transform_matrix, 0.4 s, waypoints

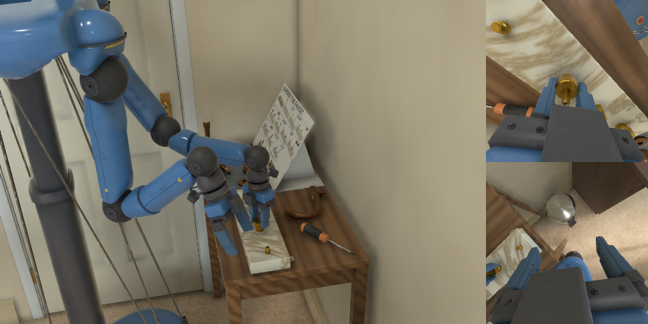R 331 -426 219, 29 -24 -93, -64 -77 0, 94. L 469 -168 72, 0 0 -100, -43 90 0, 36. Base. Camera 51 -1477 1009, 24 85 -47, 95 -30 -6
right matrix: 0.712 -0.639 0.290 0.331 -0.593 -0.769 -0.239 -0.426 0.376 -0.001 -0.927 0.219; gripper: 0.094
left matrix: -0.903 -0.429 -0.003 0.469 -0.429 0.903 -0.001 -0.168 0.003 0.000 -1.000 0.072; gripper: 0.036
base: 0.000 0.000 0.000

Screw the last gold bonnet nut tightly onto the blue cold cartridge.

right matrix: 0.712 -0.639 0.291 0.330 -0.593 -0.769 -0.239 -0.426 0.376 -0.002 -0.927 0.219
left matrix: -0.893 0.451 -0.003 0.469 0.451 0.893 0.003 -0.169 0.004 0.001 -1.000 0.072; gripper: 0.028
